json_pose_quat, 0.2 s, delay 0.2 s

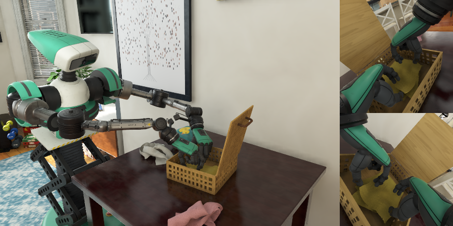R 685 166 798, 11 4 -99, 87 47 12, 39, tips 15 20 124, 24 73 126, 6 74 125, -10 40 66, -21 39 59. L 649 252 782, -1 -25 -97, -93 35 -8, 30, tips 15 -24 124, 24 -70 126, 6 -69 125, -10 -41 66, -22 -39 60. Camera 1264 -603 1352, -63 71 -32, 75 66 -3
{"right": {"position": [0.685, 0.166, 0.798], "rotation": [0.036, 0.512, 0.857, 0.047], "gripper": 0.039, "thumb": [0.015, 0.020, 0.124], "index": [0.024, 0.073, 0.126], "middle": [0.006, 0.074, 0.125], "ring": [-0.010, 0.040, 0.066], "little": [-0.021, 0.039, 0.059]}, "left": {"position": [0.649, 0.252, 0.782], "rotation": [0.075, 0.563, -0.817, 0.102], "gripper": 0.030, "thumb": [0.015, -0.024, 0.124], "index": [0.024, -0.070, 0.126], "middle": [0.006, -0.069, 0.125], "ring": [-0.010, -0.041, 0.066], "little": [-0.022, -0.039, 0.060]}}

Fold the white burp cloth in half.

{"right": {"position": [0.684, 0.165, 0.797], "rotation": [0.035, 0.512, 0.857, 0.047], "index": [0.023, 0.073, 0.125], "middle": [0.006, 0.073, 0.125], "ring": [-0.010, 0.041, 0.067]}, "left": {"position": [0.649, 0.253, 0.782], "index": [0.024, -0.070, 0.125], "middle": [0.006, -0.070, 0.125], "little": [-0.021, -0.039, 0.059]}}
